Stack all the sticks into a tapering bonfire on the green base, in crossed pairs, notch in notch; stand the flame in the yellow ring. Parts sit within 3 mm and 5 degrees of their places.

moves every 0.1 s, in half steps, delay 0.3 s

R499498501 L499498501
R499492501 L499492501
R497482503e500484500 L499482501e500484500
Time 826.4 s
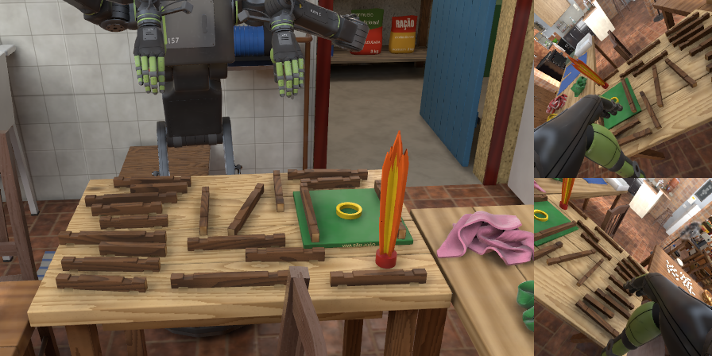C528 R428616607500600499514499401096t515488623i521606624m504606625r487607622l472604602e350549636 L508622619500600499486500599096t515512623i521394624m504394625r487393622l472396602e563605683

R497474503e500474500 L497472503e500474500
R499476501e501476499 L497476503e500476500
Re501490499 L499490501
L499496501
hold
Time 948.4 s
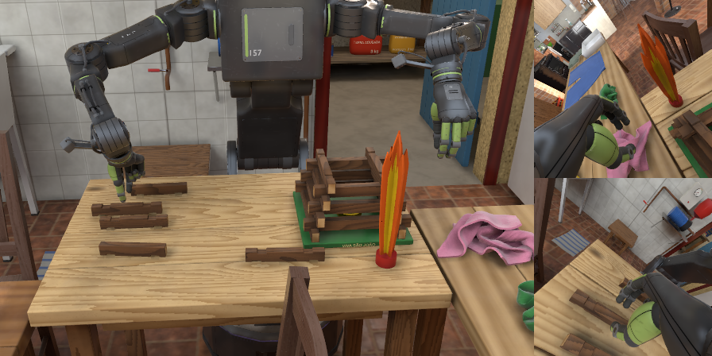C528 R409670557500600500495500600030t515524624i524570625m506569626r490540566l479539560e387601597 L592629529499600500493500600031t515476624i524431625m506430625r490460566l478460559e629589620

R501498501
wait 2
R500518503
R502536504
R500540503
R499534501t500505500i500494500m500494500
R500526503t500502500i500498500m500499500
R500514503t501507499i499497499m500496499r500500499l500500499
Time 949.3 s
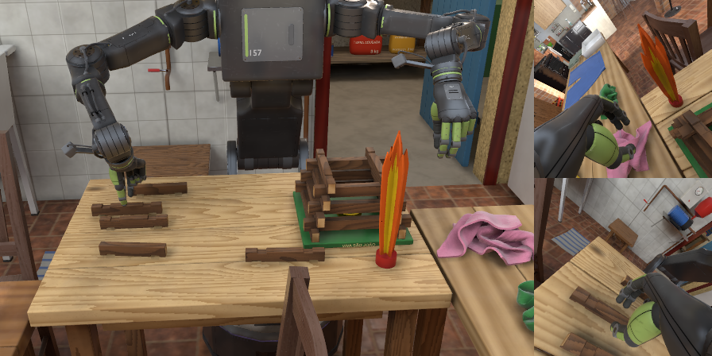C528 R409674557500600500495500600030t515524624i524570625m506569626r490540566l479539560e388603596 L592629529499600500493500600031t515476624i524431625m506430625r490460566l478460559e629589620

R500506503t500504500i500495500m500494500r499500500l501500500
Ri500496500m500495500
Rm500495500r500500501
Rt500499500i500497500m500499499
Rt501506498i499497499m500497498r500500499l500500499
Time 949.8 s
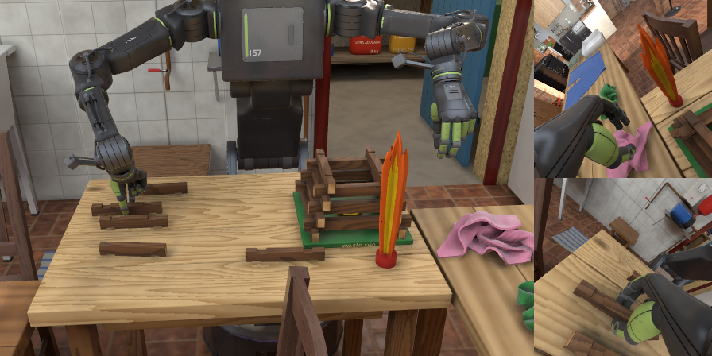C528 R409680557500600500495500600020t515530624i524565625m506564625r490540565l479539559e390606596 L592629529499600500493500600031t515476624i524431625m506430625r490460566l478460559e629589620

R499494501t501512496i499494498m500494497r500500497l500500497
R499480501t502517495i499493498m500493498
R501464501500502500500t501515496m499493498r500500497
R507452501500514500500i499493498r500500497l501501497
R514448499500526500500m499492497
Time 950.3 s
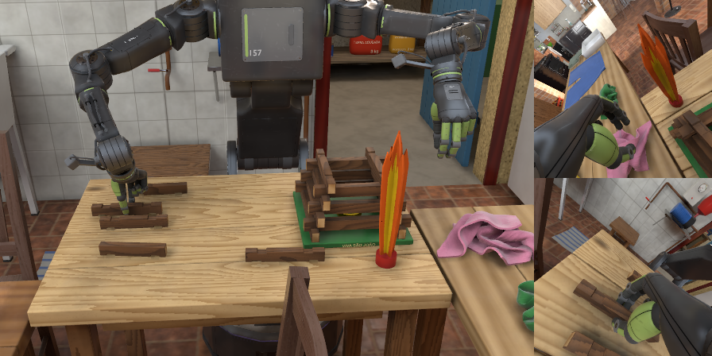C528 R409680557500600500495500600014t515531624i524561625m506561625r490540565l479539559e389605596 L592629529499600500493500600031t515476624i524431625m506430625r490460566l478460559e629589620

R527450497500534500500i498492497r500500497
R539454495500538500500r500500497l500500498e500486494
R548458492500538500500e504486490
R553460491500538500500t501515495r500501497l500500498
R560464492500538500500
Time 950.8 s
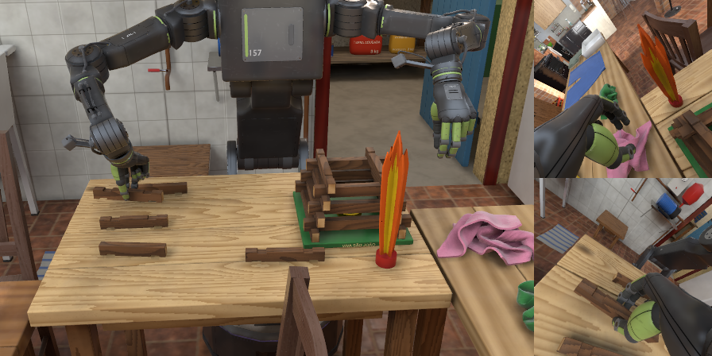C528 R413668557500600500512500599013t515532624i524561625m506560625r490540561l479540555e387602597 L592628529499600500493500600031t515476624i524431625m506430625r490460566l478460559e629589620

R565468491501538499500
R567470491501538499500r499501499l500501499
R572470492500536500500
R574470489500536500500
R576472487500538500500r500502499l500501499e513496485
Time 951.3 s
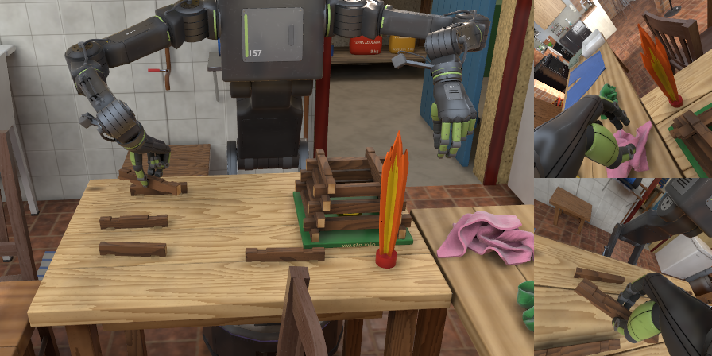C528 R428659554499600500546500589013t515532624i523561625m506560625r490541557l479540552e388600595 L592629529499600500493500600031t515476624i524431625m506430625r490460566l478460559e629589620

R577474489499538499500e512494487
R579474490499538499500e513494485
R580476489500538500500
R580478489500538500500
R580478489499538499500
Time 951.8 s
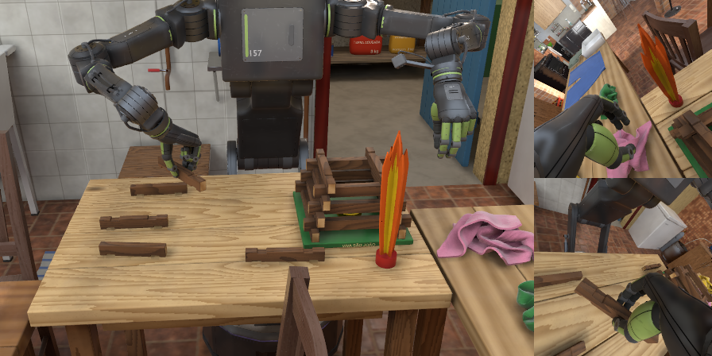C528 R449652550499600500574500567013t515532624i523561625m506560625r490543556l478542551e392599591 L593629529499600500493500600031t515476624i524431625m506430625r490460566l478460559e629589620

R580478489499538499500
R580478489500538500500e526494477
R580480489500538500500e527488476
R580482489499538499500t500515495i500493498e531488474
R579482490499538499500
